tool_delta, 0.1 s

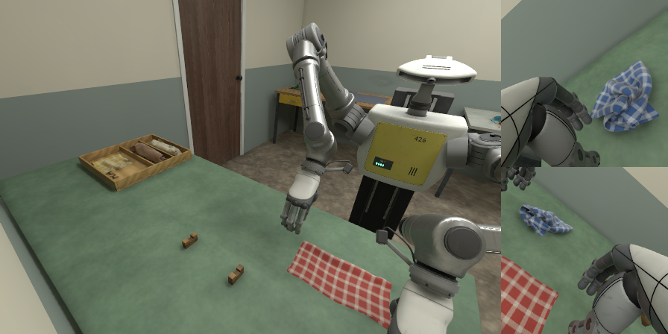R 157 458 487, -3 100 -3, -58 -4 -81, 45, tips 14 20 134, 25 81 135, 7 81 135, -11 82 131. L 263 484 185, -1 100 -1, 55 1 83, 39, tips 14 -23 134, 25 -78 136, 6 -78 136, -12 -79 131. Base. Camera 1410, 1 50 87, 100 -3 0

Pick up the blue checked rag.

R500500500500500500501t500500500m500500500r500500500 L496465513501500499498t500499500i500501500m500501500r500501500 B500500500
